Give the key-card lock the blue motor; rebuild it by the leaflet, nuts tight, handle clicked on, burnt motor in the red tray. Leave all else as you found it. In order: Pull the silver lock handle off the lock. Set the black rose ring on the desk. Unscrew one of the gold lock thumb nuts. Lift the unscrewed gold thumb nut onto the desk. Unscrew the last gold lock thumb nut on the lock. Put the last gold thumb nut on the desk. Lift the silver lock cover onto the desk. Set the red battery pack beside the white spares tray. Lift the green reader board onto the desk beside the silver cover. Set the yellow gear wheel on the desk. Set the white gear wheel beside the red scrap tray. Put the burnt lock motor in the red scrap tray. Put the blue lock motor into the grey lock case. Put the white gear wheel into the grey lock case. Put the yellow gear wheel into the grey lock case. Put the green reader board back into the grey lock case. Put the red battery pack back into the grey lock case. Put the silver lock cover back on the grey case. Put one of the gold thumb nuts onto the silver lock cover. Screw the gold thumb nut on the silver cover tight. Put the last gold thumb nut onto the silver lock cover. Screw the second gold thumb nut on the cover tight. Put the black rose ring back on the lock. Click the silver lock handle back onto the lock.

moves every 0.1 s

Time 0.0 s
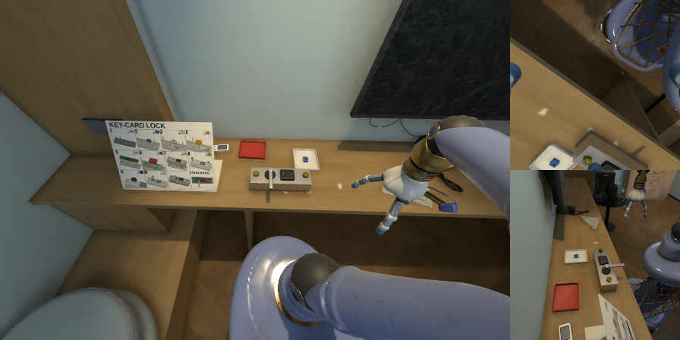C550 R591613320500600500401500485142t500418647i571541647m429541647e558532247

hold
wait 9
R500498500t500506500i495497500m505497500
R500497500t500512500i490494500m510494500
Rt500511500i490494500m510494500
Rt500509499i491495499m509495499
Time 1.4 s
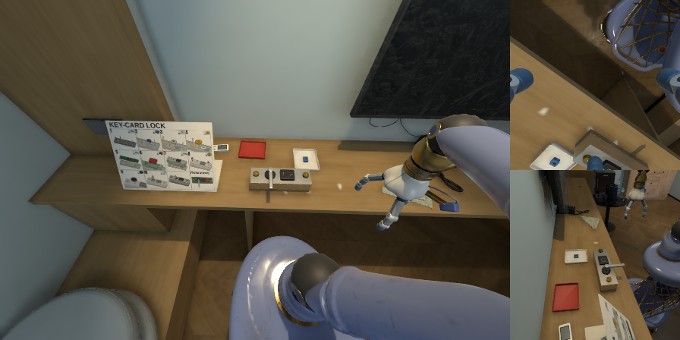C550 R591613320500600500401500485126t500429647i561535647m439535647e558532247

Rt500506500i491495500m509495500
Rt500505500i490495500m510495500
Rt500506500i490494500m510494500
Rt500507500i490494500m510494500 B503502491
Rt500508500i490494500m510494500 B508506475
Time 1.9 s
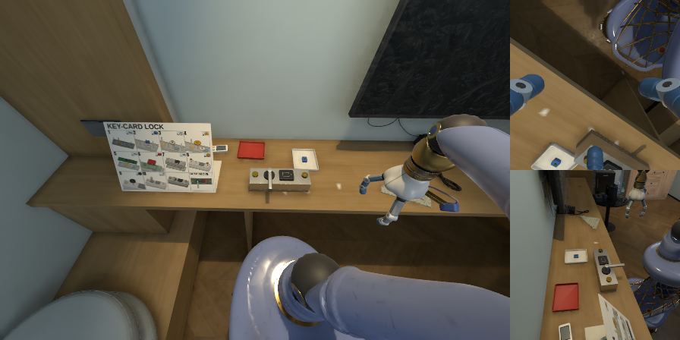C550 R591613320500600500401500485093t500441647i545526647m455526647e559532247

Rt500508500i490494498m510494498 B513511459
Rt500508500i490494494m510494494 B515513452
Rt500508500i490494490m510494490 B514511455
Rt500508500i489494488m511494488 B509507469
Rt500511495i491495492m509495492
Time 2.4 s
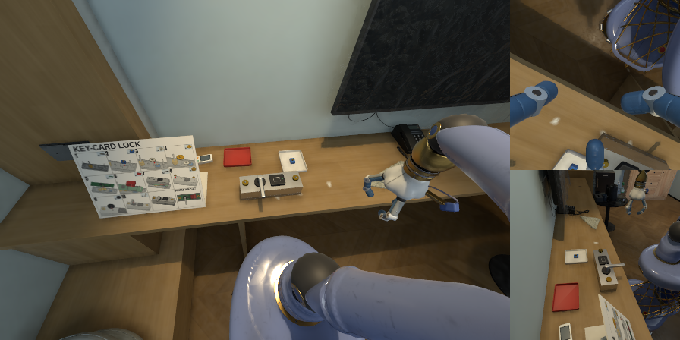C550 R591613319500600500401500485058t500454647i528516635m472516635e559532246

Rt500512490i497498496m503498496
Rt500511488i498499499m502499499
Rt500511491
Rt500509498i492495496m508495496
Rt500495505i499499500m501499500
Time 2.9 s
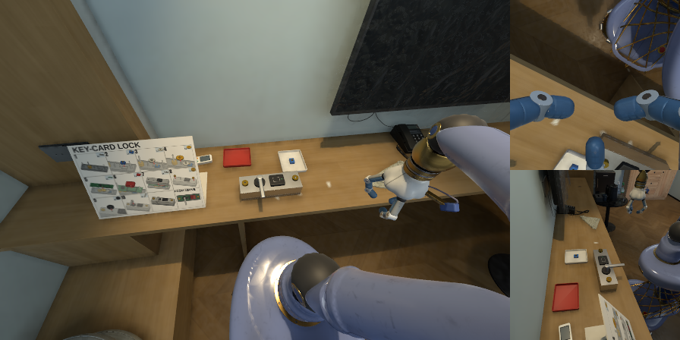C550 R591613320500600500401500485037t500471635i522512631m478512631e558532247

Rt500496501
Rt500501496
Rt500505495
Rt500506496i492496496m508496496
R499500501500501500500t500498500i500501500m500501500
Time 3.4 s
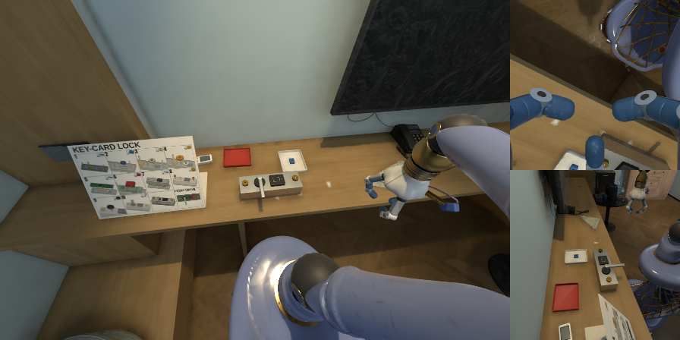C550 R591613320500600500401500485034t500472632i520512631m480512631e558532247

R490502506500509500500t500500501i502501501m498501501
R477504513500520500500t500500501
R465508520500531500500t500502500
R457512525500539500500
R453514528501542500500
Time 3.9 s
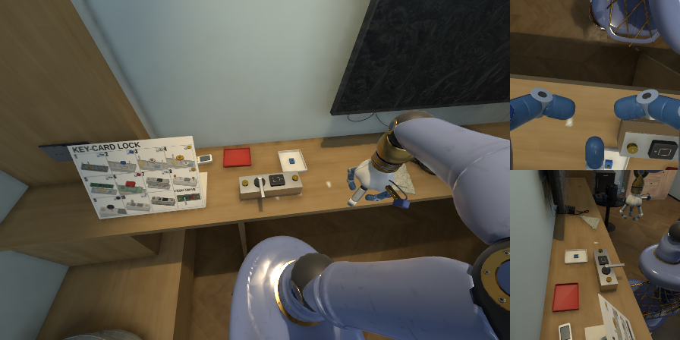C550 R575617328501600499406501534039t500472633i524514633m476514633e551529254

R451515529501544501500
R452514528501543501500
R451514528501543501500
R450514528501544501500
R452514528501543501500
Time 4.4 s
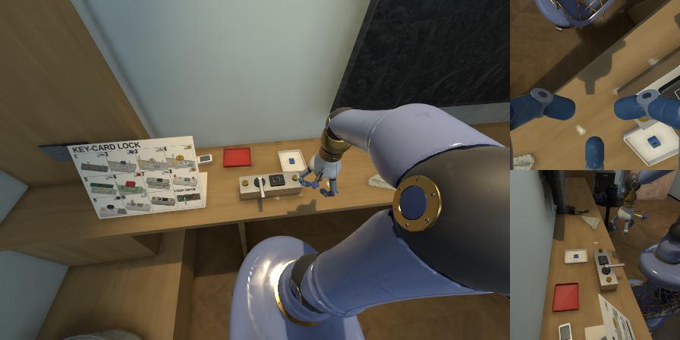C550 R549625342501600499459501591039t500472633i524514633m476514633e542526268

R452515529502544501500
R452514528502543501500
R452514528502543501500
R451514528501543501500
R451514529501543502500
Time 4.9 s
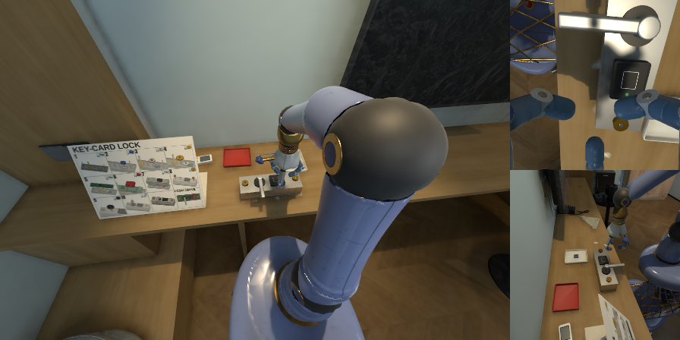C550 R526633355501600499529501596039t500472633i524514633m476514633e532527286

R452514528502543501500e471510530
R457512525502538501500
R463510521502532501500
R478506513501520501500
R491502506501508501500
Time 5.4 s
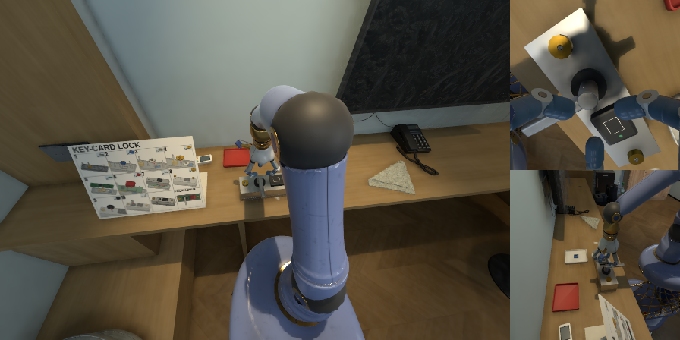C550 R505639366501600499579500561039t500472633i524514633m476514633e519533298

hold
hold
R498507496500498500500
R497514493500497500500
R497519495
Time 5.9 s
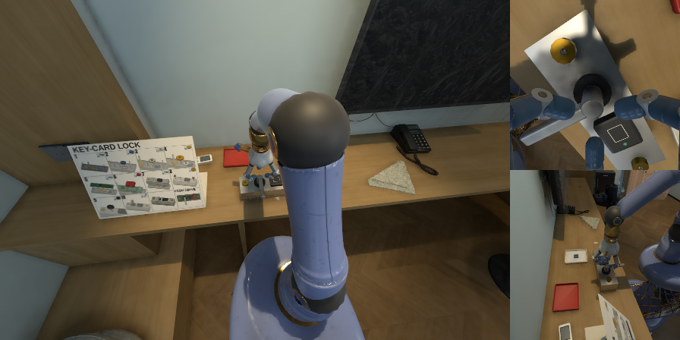C550 R504643364500600500578500563039t500472633i524514633m476514633e518533298

R498521497
R499520499
R500516500
R500509500
hold
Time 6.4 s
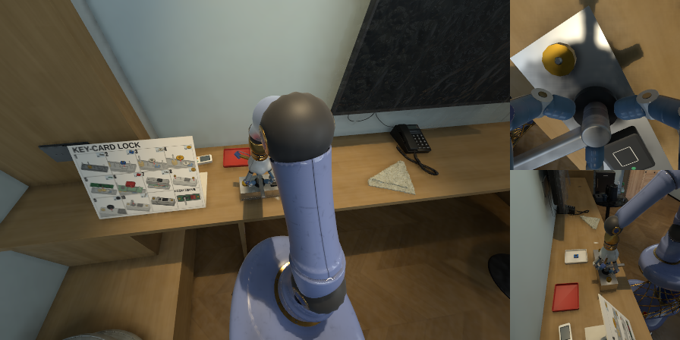C550 R504651364500600500578500563039t500472633i524514633m476514633e515535302

hold
Rt500503500i497499500m503499500
Rt500506500i495498500m505498500
Ri495497500m505497500
Rt500504500i495497500m505497500
Rt500503500i495497500m505497500
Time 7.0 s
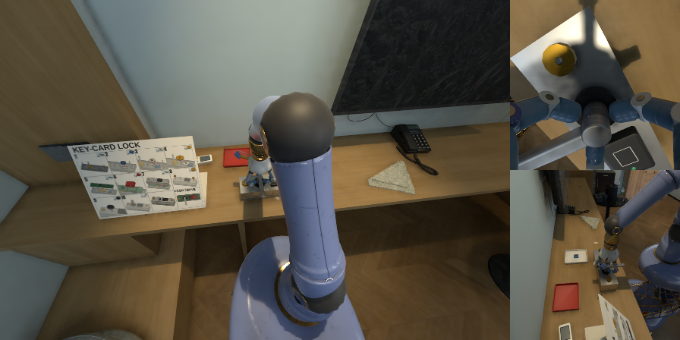C550 R504651364500600500578500563029t500478633i520511633m481511633e515535302

Ri495497500m505497500
Rt500503500i495497500m501500500
Rt500504500i500500499m500500499
R500500500t500504500
Rt500504500
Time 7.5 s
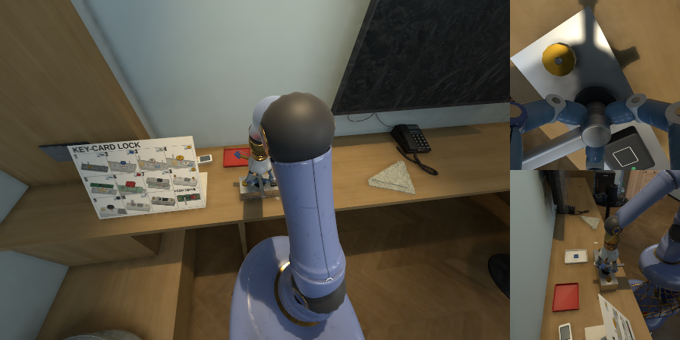C550 R504651364500600500578500563022t500483633i517509633m483510633e515535302

Rt500503497i492495496m507496496
Rt500511491i481489486m519489486
Rt500518484i473485475m527485475
Rt500520484i472485473m528484473
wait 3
Rt500520483
hold
R500498500500500501500
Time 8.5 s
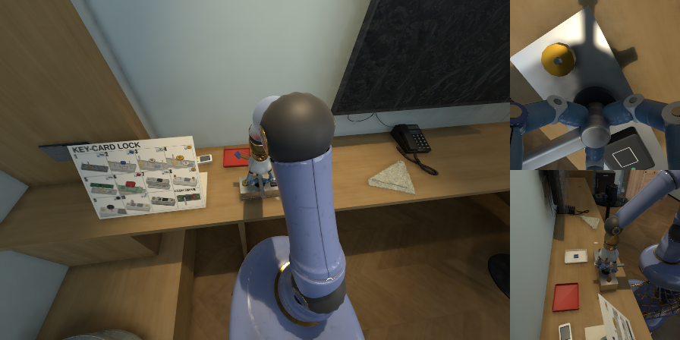C550 R504651364500600500578500563018t500484632i515508632m484509632e515535302

hold
hold
R500488499
R500478499
R500475499
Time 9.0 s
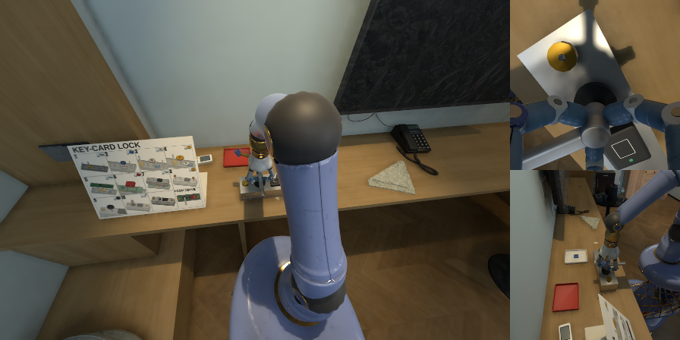C550 R504647364499600501578500563018t500484632i514508632m484509633e517534300

R498477501500501499500
R489484503502505499500
R479493506504509499500
R470504509505513498500
R464510510506516498500
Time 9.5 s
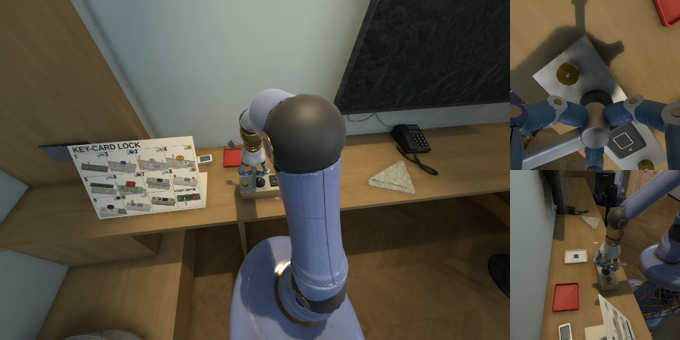C550 R496641366502600505585496553018t500484632i514508632m484509633e515533297

R460513511507517499500
R459514511508517500500
R460520511509517500500i473485473m529486472
R461526511509516500500
R466536509507514500500
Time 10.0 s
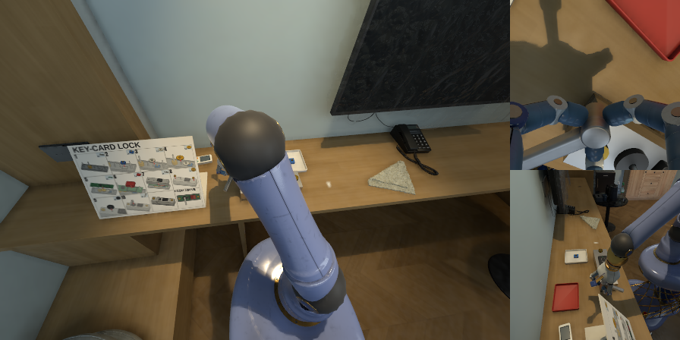C550 R475651372507598517597489523018t500484632i514508632m484509632e498541300

R473543508506511501500
R484541505504506501500
R493533502502503501500
R498519500
hold
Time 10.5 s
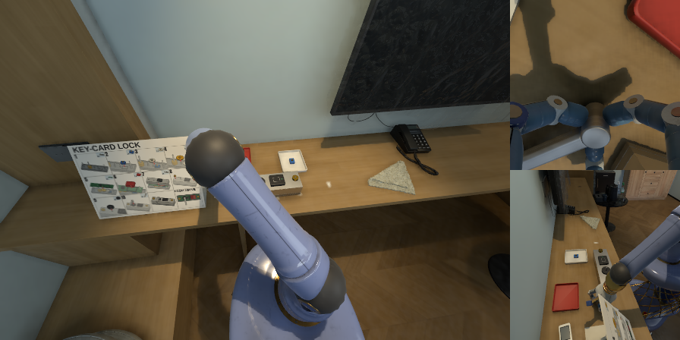C550 R468669374509597522599489511018t500485632i514508632m484509633e486552304

hold
hold
R501501500
R501502500
R500503500
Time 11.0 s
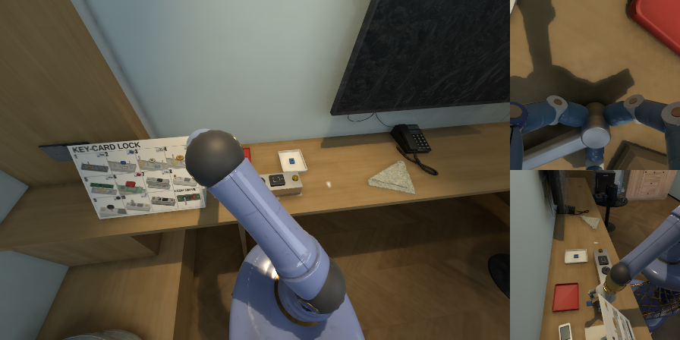C550 R468669374508597522599489511018t500485632i514508632m484509632e486552304

R500500500
hold
hold
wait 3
R500499500t500515488i478488481m524489480
Rt500506497i491495495m510495495
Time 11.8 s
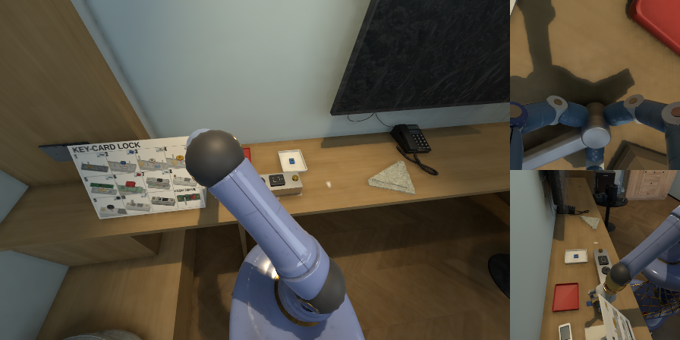C550 R468669374508597522599489511018t500485632i514508632m484509633e486552304

Rt500499500i500500501m500500501
R500499500t500499500i501501500m499501500
R500498500t500498500i501501500m499501500
R500496500t500500499i499500499m501500499
R501486500t500497499i502501499m499501499
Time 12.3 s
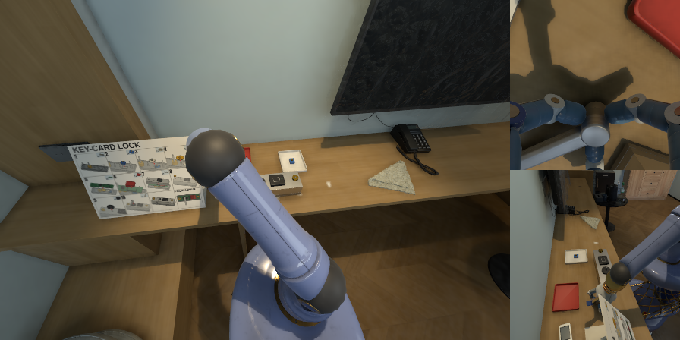C550 R468668374508597522599489511022t500482632i516509633m482510634e486552304

R502474500t500490499i508505499m493504498
R506462498499498500500t500485500i514508499m487508500
R512456496498496500500t500487504i513508505m488507505
R526459493495493500500i508505505m493504504
R538467490492489500500
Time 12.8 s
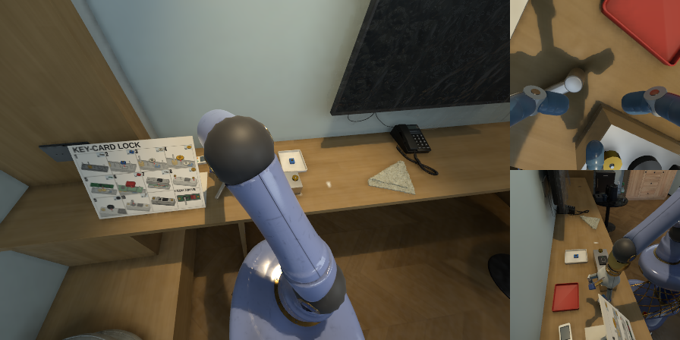C550 R475648372506598518598490520054t500466635i530518636m469518636e497542299

R547479487491486500500
R551489485490485501500
R551495485490485502500
R549498487490485502500
R536505490493489501500
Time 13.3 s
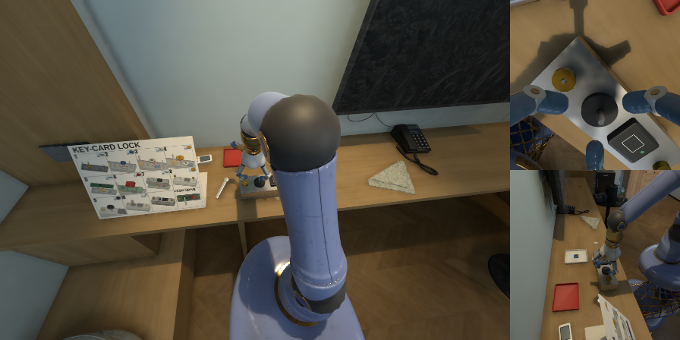C550 R498643366501600505590497544055t500465636i531518637m469518636e515533298

R521510494495494500500
R510508497497497500500
hold
hold
hold
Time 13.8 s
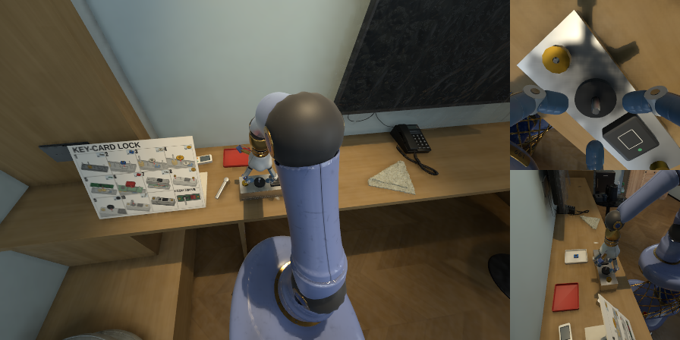C550 R504646364500600500587500550055t500465636i531518637m469518636e517534299

hold
hold
R500501500
hold
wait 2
R501506501
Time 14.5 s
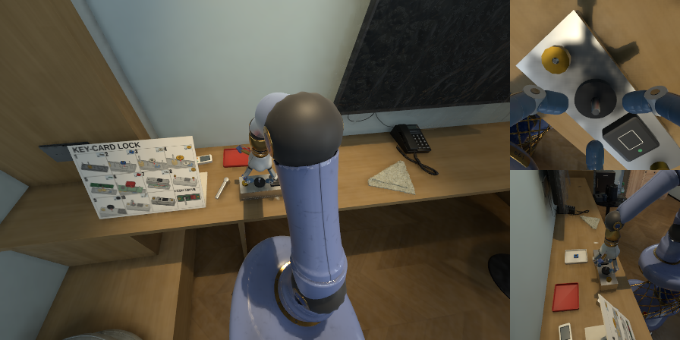C550 R504647364500600500587500550055t500465636i531518637m469518636e517534300

R501513501
R500516501
R500513500
R501507500
hold
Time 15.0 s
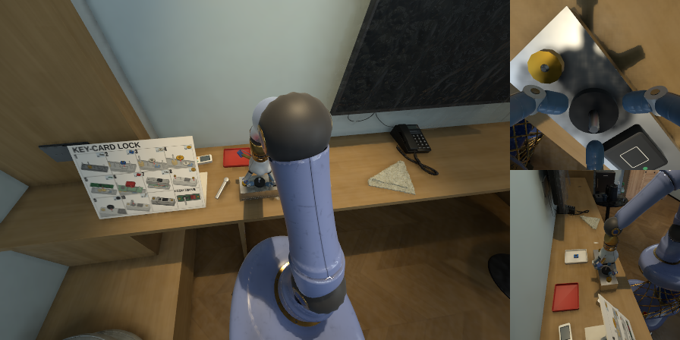C550 R505653364500600500587500550055t500465636i531518637m469518636e515536303

hold
hold
R500502500
R500504500
R499505500
R499504500
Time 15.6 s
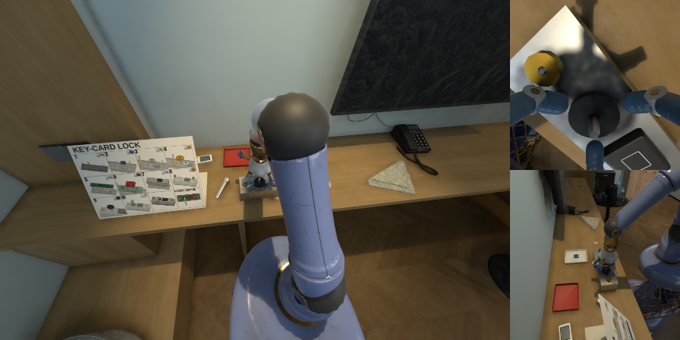C550 R504654364500600500587500549055t500465636i531518637m469518636e514536304

R500504500
R501504500
R500503500
R500500500
hold
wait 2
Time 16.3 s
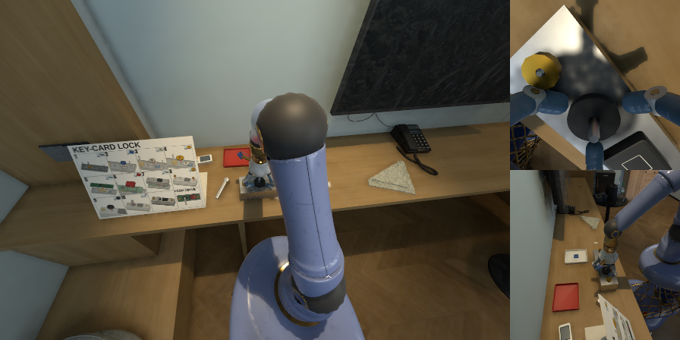C550 R504655364500600500587500549055t500465636i531518637m469517636e514537305

Rm500501501
hold
Rt500506497i496498496m505498497
R500501500t500505497i496497496m505498496
R500503500i496497497
R500503500t500500499i496498499m503498499
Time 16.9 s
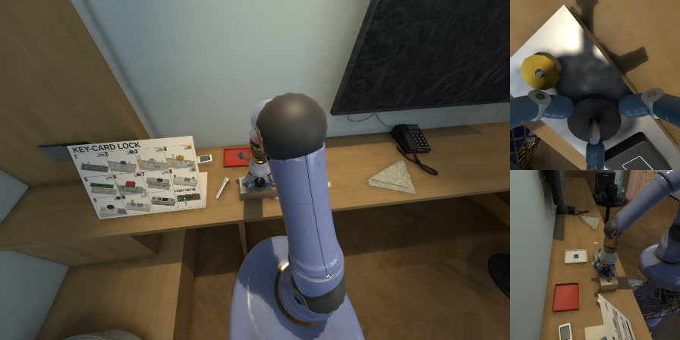C550 R504656364500600500587500549045t500470633i527515633m474516633e514537305

R500503500t500499500i495498499m500499499
R500503500t500496503i498499500
Rt500499501i498499499m503499499
Rt500500501i498498499m505498499
Rt500501500i496497498
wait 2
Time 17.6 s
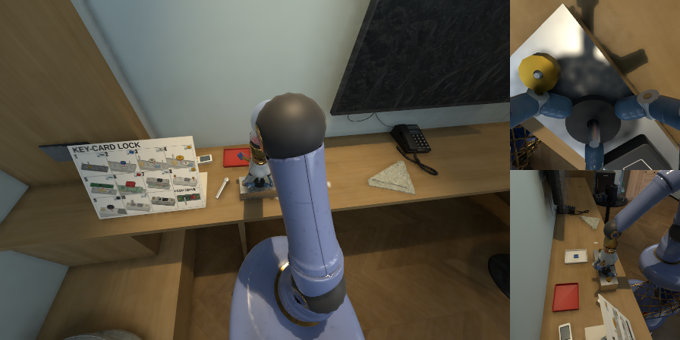C550 R504656364500600500587500549042t500469633i524514632m475514632e514537305

R500492500
R500482500
R500476499
R499475499t500502499i496499498
R495477498m504498498
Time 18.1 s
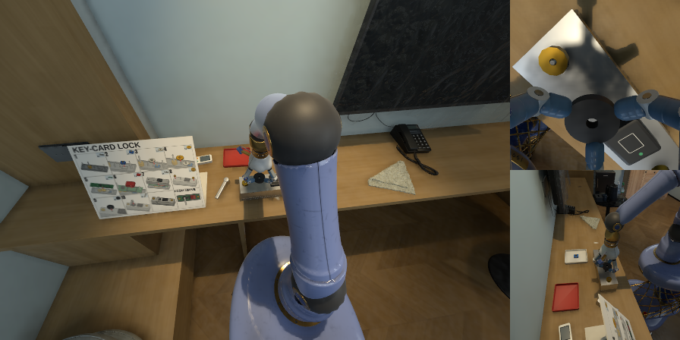C550 R504646364500600500587500550042t500469633i524514632m475514632e517534300

R489481495i497499499
R475492489500501500500
R461503484500502500500m503498499
R453510480
R453515480500501500500
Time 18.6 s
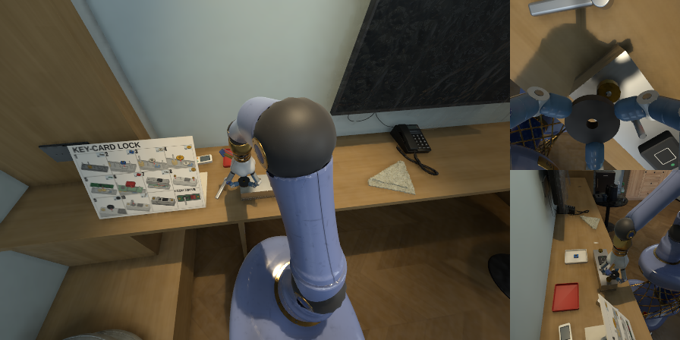C550 R489645357500600500588500548041t500469633i523514632m476514632e513533296

R458526482
R465536486
R477543491
R488546495500500501500
R496540499
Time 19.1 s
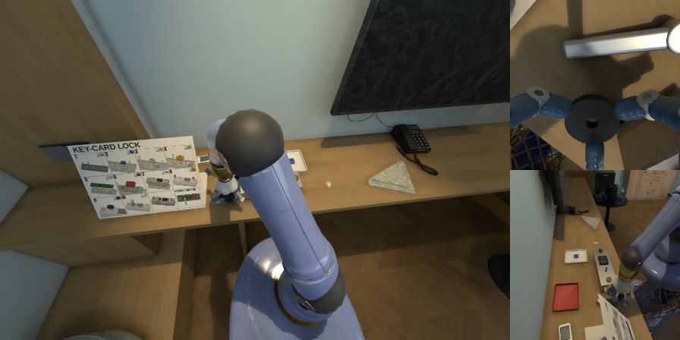C550 R474666350501600500588499547042t500469633i524514632m476514632e500541301

R499530500
R501517500
hold
R501501500i498498499m502497498
hold
Rt500501500m502498499
R501499501i499500500m501499500
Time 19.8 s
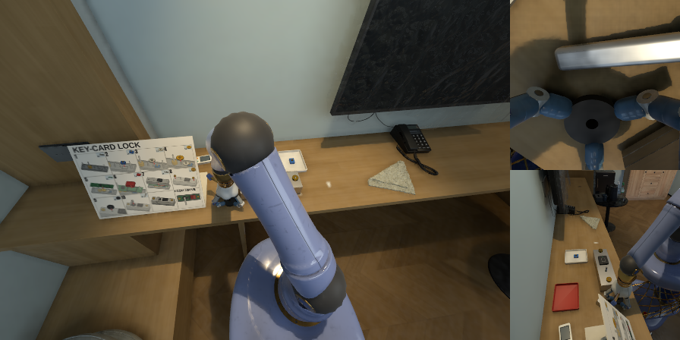C550 R473672350500600500588500547042t500469632i524513632m475514632e497545305

R501497501t500500501i500501500m500501501
Rt500499502i501501500m499501500
Rt500499502i502501500m499501500
R500499500t500497503i502501500m498501500
R500496500
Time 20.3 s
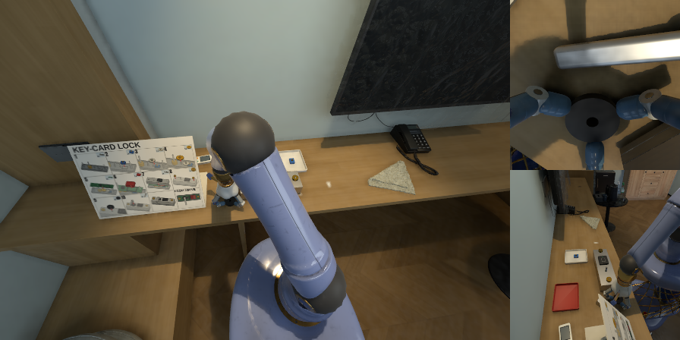C550 R474672350500600500588500547046t500468635i526515633m474515633e497544305

R500487499
R500479499t500500499i503502502m498501502
R500476500t500501498
R500479500m498501502
R500487500
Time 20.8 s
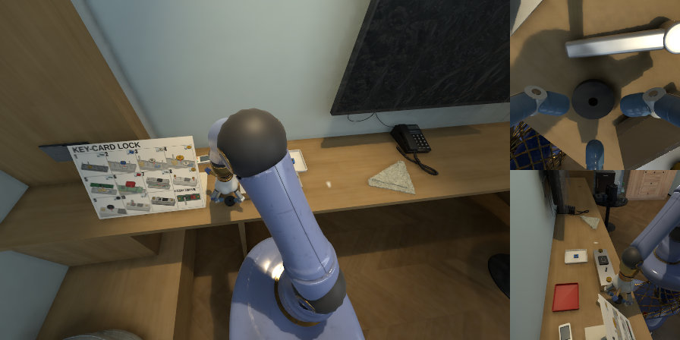C550 R474662350500600500588500547051t500467635i529517634m471516635e501540300

hold
Rt500499500
hold
hold
Rt500494505i506503505m495503505
Rt500480512i519510512m482511512
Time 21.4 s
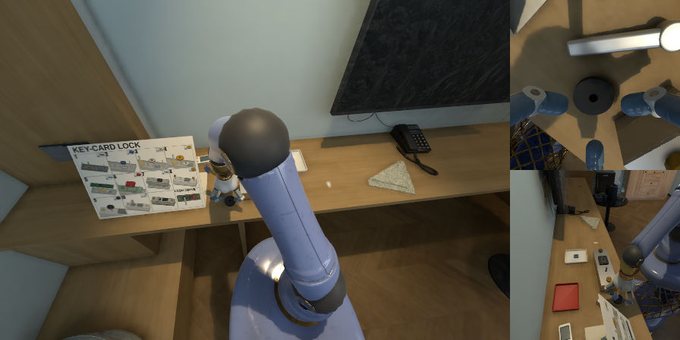C550 R474661350500600500588500547052t500466635i529517635m470517635e502539300

Rt500463512i530517512m471517512
Rt500466506i533519506m467519505
Rt500474500i524514500m476514500
hold
hold
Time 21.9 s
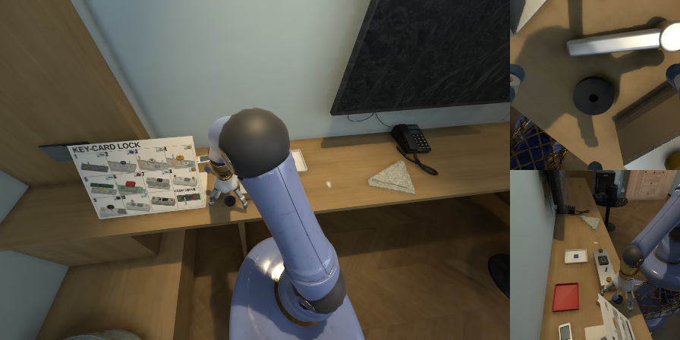C550 R474661350500600500588500547142t500420647i570540647m430541647e502539300

hold
R501494500500501500500t500505500i497499500m503498500
R501487500500502500500t500513500i492496500m508496500
R502481501500504500500i490494500m510494500
R504477503500507500500t500509500i490494500m509495500
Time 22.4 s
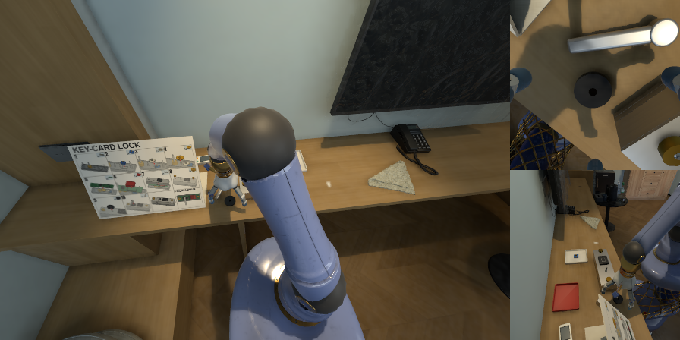C550 R474657350500600500589500545132t500428647i565538647m435538647e504537298

R507476505500514500500t500506500i490494500m509495500
R510477506500521500500i490494500m509495500
R513483508499526500500t500504500i490494500m509495500
R514488510499529500500t500506500i490494500m509494500
R515493511500530500500t500507500i490494500m509494500
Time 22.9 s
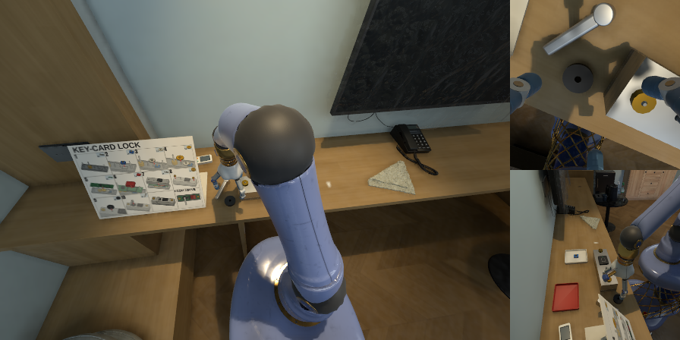C550 R479646354500600500600500507100t500438647i548527647m450529647e508535294

R514496510500529500500t500508500i490494500m509494500
R514498509500529500500t500508500i490494500m510495500
R515499510500529500500t500508500i489494500m510494500
R513499509500527500500t500508500i489494500m511494500
R512499508500524500500t500509500i489494500m511494500
